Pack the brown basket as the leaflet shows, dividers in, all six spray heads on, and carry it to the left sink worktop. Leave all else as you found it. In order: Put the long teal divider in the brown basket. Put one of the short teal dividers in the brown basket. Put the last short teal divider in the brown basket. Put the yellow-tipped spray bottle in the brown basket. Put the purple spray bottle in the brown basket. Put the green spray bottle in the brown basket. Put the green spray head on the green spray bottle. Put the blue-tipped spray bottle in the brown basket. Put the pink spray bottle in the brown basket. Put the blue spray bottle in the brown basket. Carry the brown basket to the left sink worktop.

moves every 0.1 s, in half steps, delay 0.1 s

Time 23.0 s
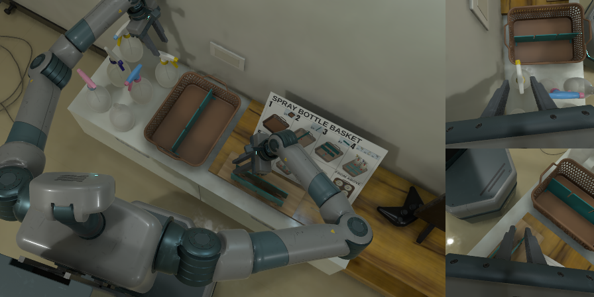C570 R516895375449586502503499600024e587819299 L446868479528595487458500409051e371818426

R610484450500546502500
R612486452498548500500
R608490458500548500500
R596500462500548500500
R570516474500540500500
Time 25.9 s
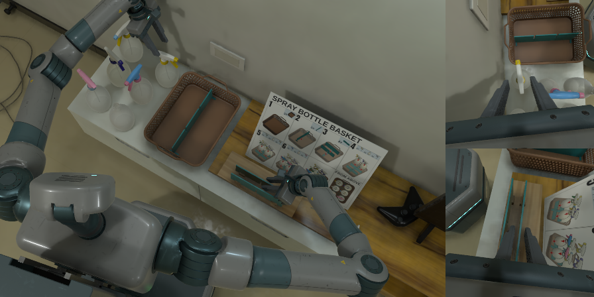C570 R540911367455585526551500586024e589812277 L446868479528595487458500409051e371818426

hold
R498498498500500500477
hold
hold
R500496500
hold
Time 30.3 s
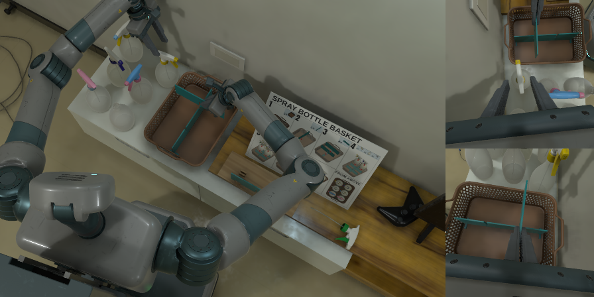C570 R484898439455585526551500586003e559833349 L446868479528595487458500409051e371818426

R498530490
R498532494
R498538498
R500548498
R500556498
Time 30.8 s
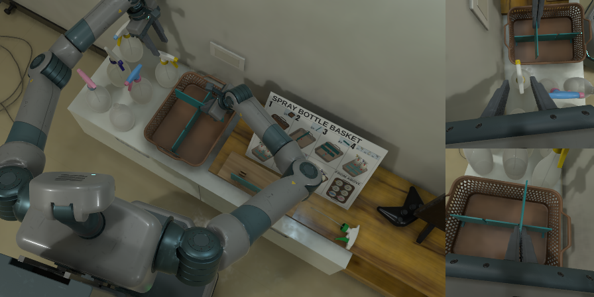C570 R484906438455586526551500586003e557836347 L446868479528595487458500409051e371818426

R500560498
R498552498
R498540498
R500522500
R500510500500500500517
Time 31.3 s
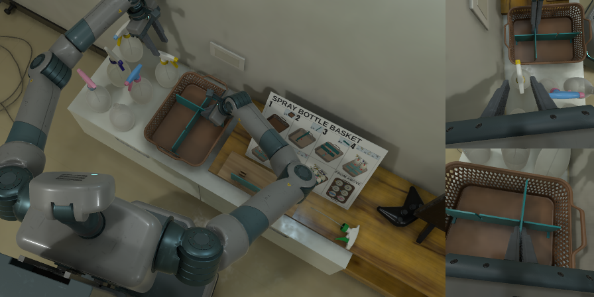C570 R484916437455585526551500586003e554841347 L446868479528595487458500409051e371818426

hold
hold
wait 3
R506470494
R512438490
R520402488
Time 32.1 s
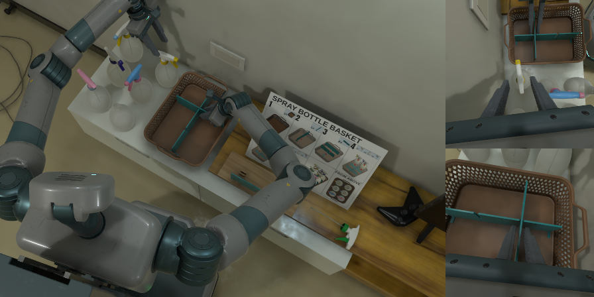C570 R484914437455585526550500586020e556839346 L446868479528595487458500409051e371818426

R526386480
R540398456
R556426426
R568458400
R574480386
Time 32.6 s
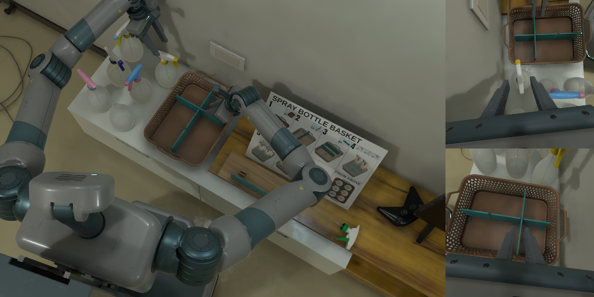C570 R492895429456586527551500586020e569830337 L446868479528595487458500409051e371818426

R574490380
R576494380500498500503e564466384
R576496378
R576496380
R576496378
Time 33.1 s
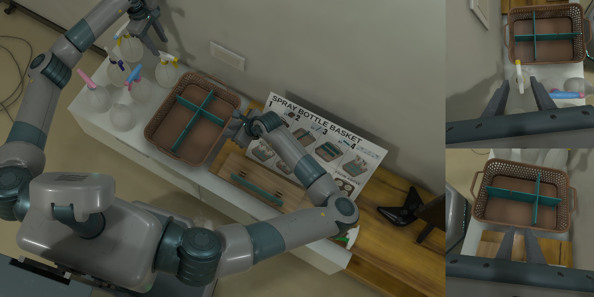C570 R508894405456586527550499586023e583823311 L446868479528595487458500409051e371818426

R576494380
R576494380498500500500
R576494380
R576494382
R574496380
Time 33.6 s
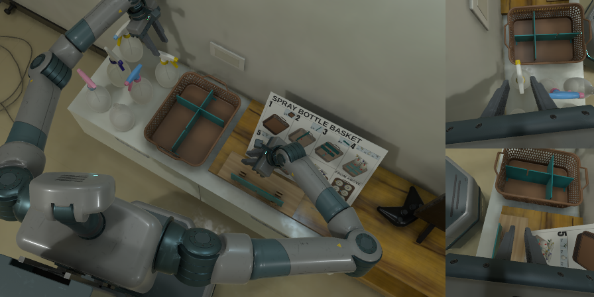C570 R525893380456586526551499586023e590811285 L446868479528595487458500409051e371818426

R574498382
R568504390
R548520418
R524536450
R508534478
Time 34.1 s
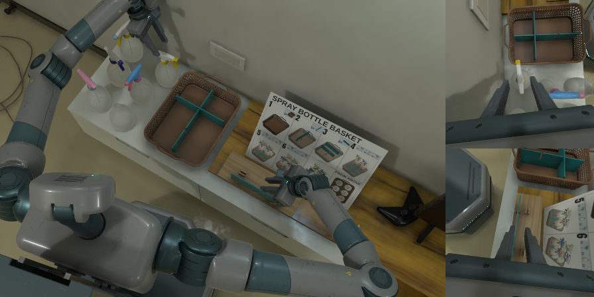C570 R539894358456586526550500586023e590799267 L446868479528595487458500409051e371818426

hold
hold
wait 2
R498498500
hold
hold
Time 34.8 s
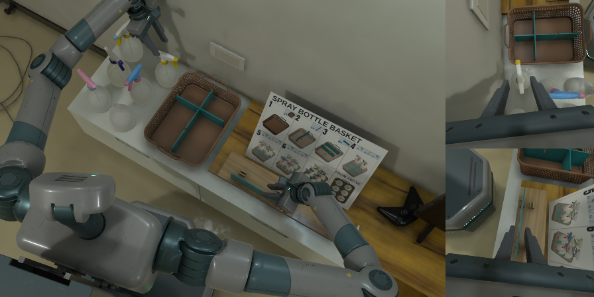C570 R539898357455586526550500586023e590800267 L446868479528595487458500409051e371818426

R496498500
hold
hold
R498498500
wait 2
R494514504
R488532508
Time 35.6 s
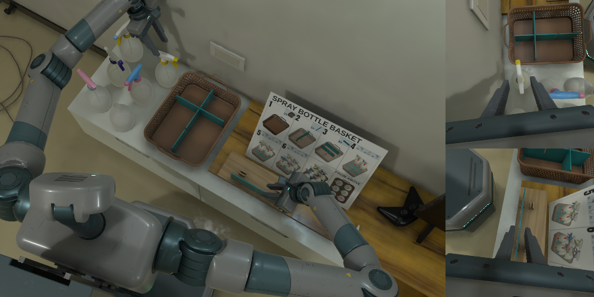C570 R539899357456586526550500586023e590801267 L446868479528595487458500409051e371818426

R484550510
R484556510
R486552506
R488542506
R494528502
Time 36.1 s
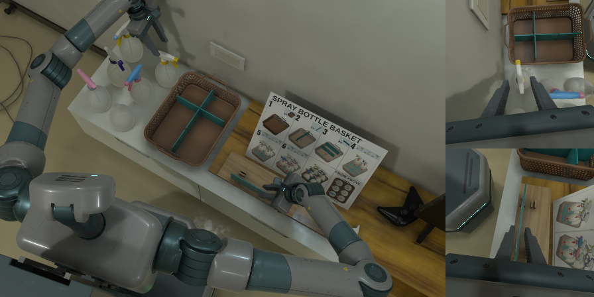C570 R536909359455586526550500586023e590808272 L446868479528595487458500409051e371818426

R496514500
R498504500
hold
hold
R500498500500500500477
hold
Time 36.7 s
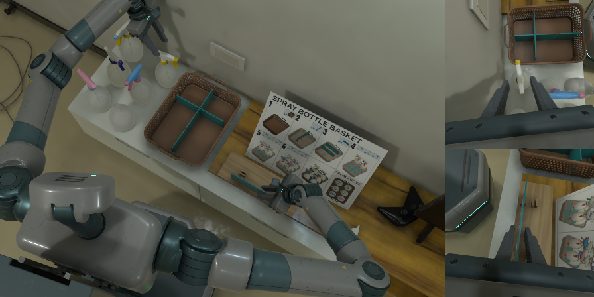C570 R536911359455586526550500586023e589809273 L446868479528595487458500409051e371818426

hold
hold
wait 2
R498468500
R496438500
R490402506
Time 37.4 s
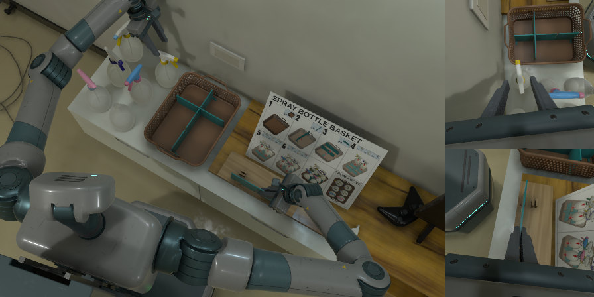C570 R536909359455586526550500586003e590808272 L446868479528595487458500409051e371818426

R478388516
R452406542e506490526
R426440564e502528564
R406472584e496560596
R396490590e488574614
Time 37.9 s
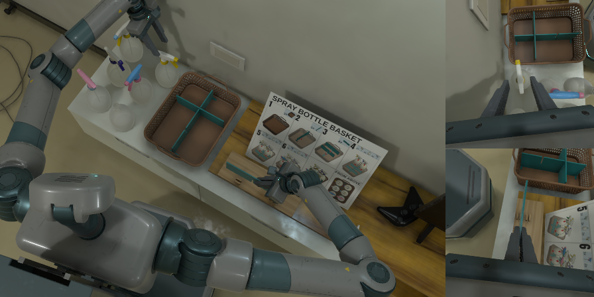C570 R527892367455586526550500586003e591807278 L446868479528595487458500409051e371818426

R394496594
R392496594 L498498498
R392496594
R394496594
R394498594
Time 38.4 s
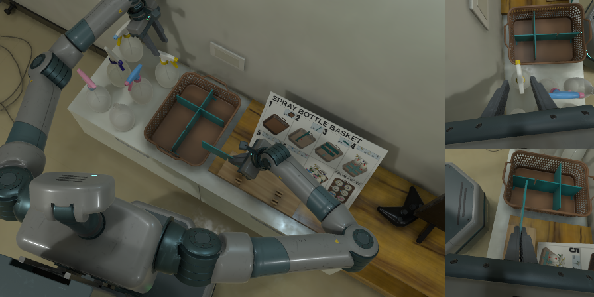C570 R505891386455586525550501587003e585823304 L446868479528595487458500409051e371818426

R394496594e444552628
R394496594e438544628
R394498592e432540624
R396502590e426538618
R402510584e424536606
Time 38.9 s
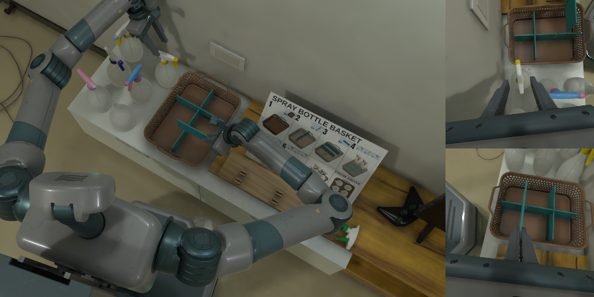C570 R483891405455586525550501587003e571832330 L446868479528595487458500409051e371818426

R424524564502502500500e434534576
R452538542
R478532520
R492518508
hold
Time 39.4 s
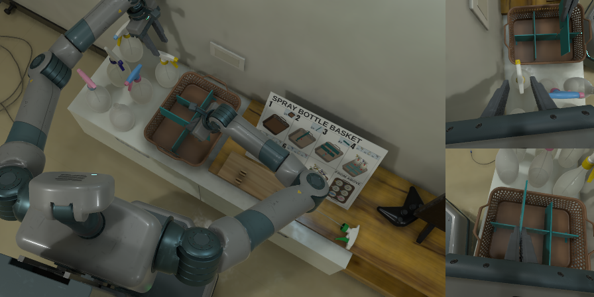C570 R471897416455586526551500586003e562838340 L446868479528595487458500409051e371818426

hold
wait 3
R502498498
hold
hold
hold
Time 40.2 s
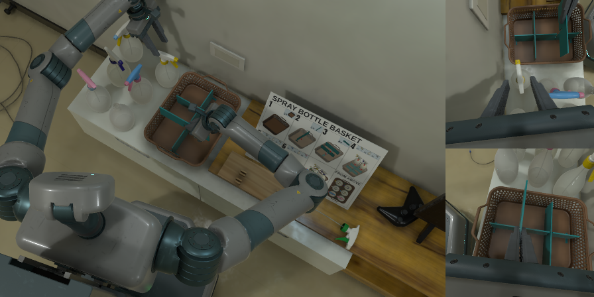C570 R471898416455586526551500586003e562838340 L446868479528595487458500409051e371818426

R502510496
R502522494500502500500
R502530494
R500532496
R500540498
R498548498
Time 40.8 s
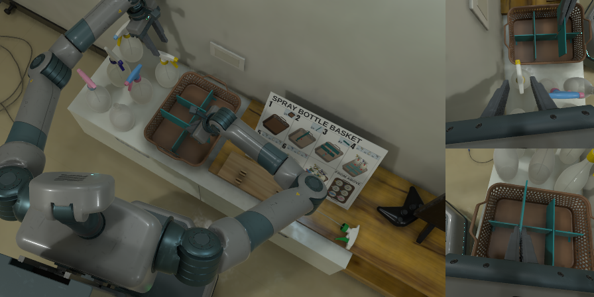C570 R471903416456586527552500586003e561841338 L446868479528595487458500409051e371818426

R500558500
R500560500
R500552500
R500538498
R500522498
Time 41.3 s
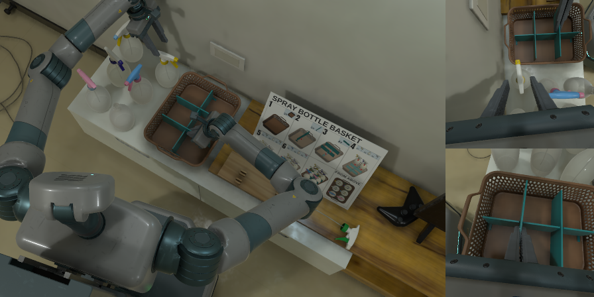C570 R471914416456586527552500586003e558846336 L446868479528595487458500409051e371818426

R500510498500500500517
hold
hold
hold
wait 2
L502516498
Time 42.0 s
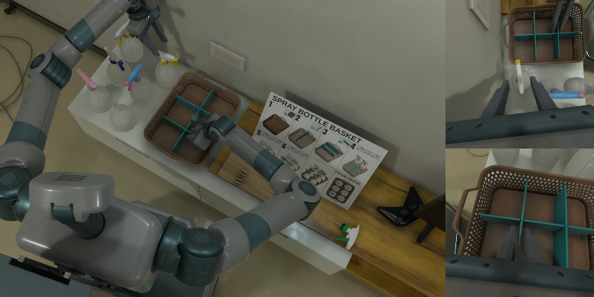C570 R471917416455586526552500586020e558846336 L446868479528595487458500409051e371818426

L504536498
L506554496
L506558496
L506552496
L504544496
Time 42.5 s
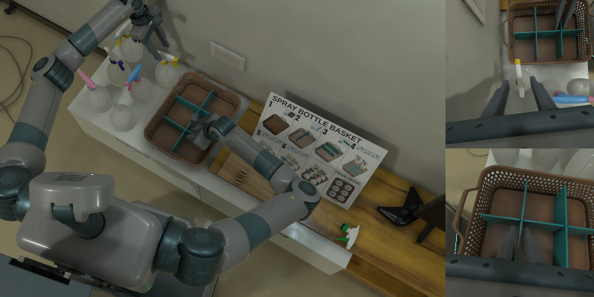C570 R471917416455586526552500586020e558846336 L447878479528595487458500409051e372822424

L502528498
hold
L500504498
hold
L500498498500500500460
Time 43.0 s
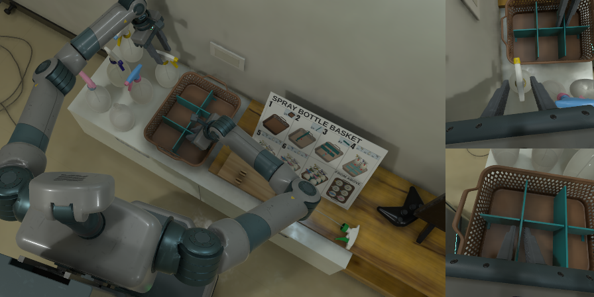C570 R471916416455586526552500586020e558846336 L448882479528595487458500409051e373824424

L500498498500500500460
L500498498500500500470
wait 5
L500496498
hold
hold
R504468496 L500468498500496500500
R514440490 L498442498500488500500e494488504
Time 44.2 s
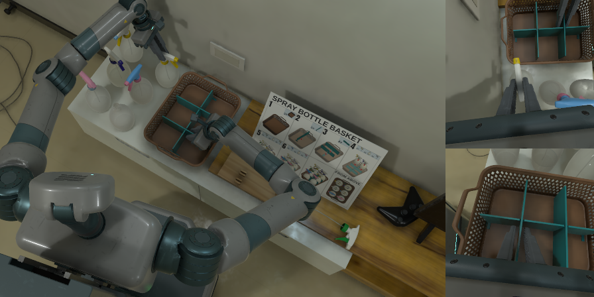C570 R471916416455586526552500586020e558846336 L448882478528595487458500409016e373824424

R542420474 L496424500502476500500
R568424454502500502503 L492428500500464500500
R596444438e578444422 L494436496500454500500
R610466428e580444404 L498442488500450500500
R618480424502500504500 L502446480500450498500
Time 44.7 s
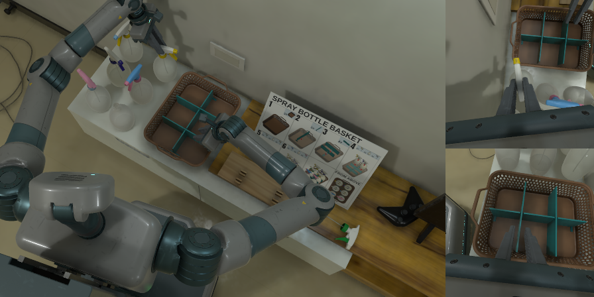C570 R483903408455585528552500586023e572836324 L447868478529595494479500402016e367822424

R618488420 L506450472500450498500
R620488420502500504500 L508454468500450498500
R620490420500498504503 L510454466500450500500
R622490420 L510454466498450500500
R620488422502500504500 L512454466498450500500
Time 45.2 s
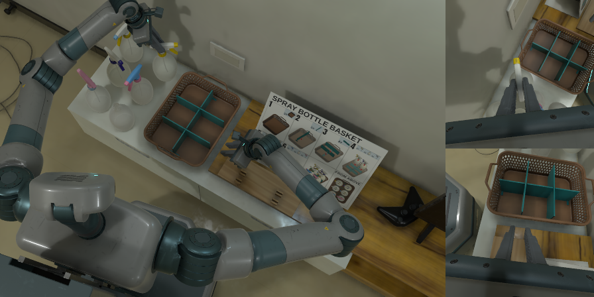C570 R509901392453584528552500586026e585824300 L449859473530595506516501401016e363823423

R620488422 L514456470500450500500
R620488422502500502500 L516456472500450500500
R620488422502500502500 L518454476500450500500e518482508
R620488420502500504503 L518454478500450500500e520470512
R622490420 L518454480500450500500e514454516
